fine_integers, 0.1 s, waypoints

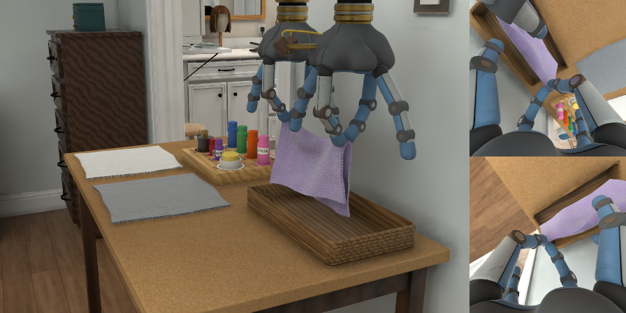R 671 -293 208, -1 0 -100, 97 24 -1, 1, tips 0 -15 176, 116 0 177, 0 6 173, -116 0 176. L 686 -85 206, -1 0 -100, -97 -24 0, 2, tips 0 13 175, 116 0 177, 0 -9 174, -116 0 177. Base. Camera 162 -975 408, 40 88 -27, 91 -41 0
67108,-29336,20758,-19298,-24690,100,121,0,-1523,17624,11597,-6,17661,-27,559,17332,-11614,30,17644,68615,-8500,20585,24745,-19320,-81,217,0,1257,17505,11563,-25,17695,37,-919,17365,-11564,-7,17708,0,0,0

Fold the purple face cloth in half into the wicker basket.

70640,-29180,20824,-20050,-24118,29,53,0,-612,17099,11635,-5,17676,-15,-425,16715,-11575,30,17661,71478,-8019,20637,24916,-19105,-101,0,0,633,17136,11524,-20,17712,19,14,16811,-11646,-6,17664,0,-41,-1
